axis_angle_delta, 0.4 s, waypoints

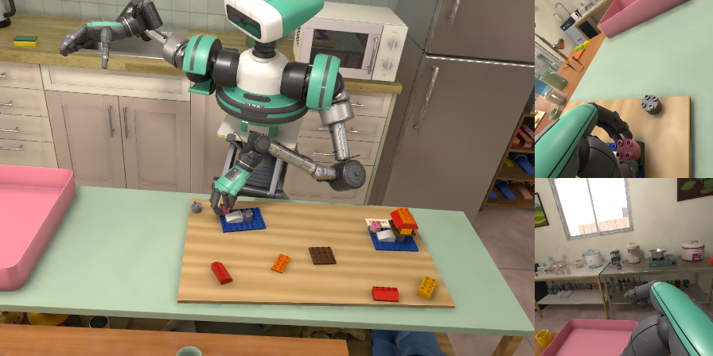R 388 -426 1225, 77 -11 -63, 6 -97 24, 96, tips 15 -12 123, 21 106 124, 4 106 125, -13 107 122, -28 104 102. L 417 -7 843, 0 1 -100, -83 56 0, 26, tips 15 -26 124, 24 -67 125, 5 -67 125, -10 -43 56, -22 -42 51. Base. Camera 1468 273 1677, -83 -13 -55, -21 97 10

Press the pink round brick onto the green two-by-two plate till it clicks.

right position: 0.0 0.0 0.1
left rotation: -0.49 0.68 0.55 0.1; gripper: 4.0; thumb: 0.0 0.8 0.0; index: -0.1 -0.8 0.0; middle: 0.0 -0.8 0.0; ring: 0.0 0.0 0.2; little: 0.0 0.1 0.1
base: 0.0 0.0 0.0
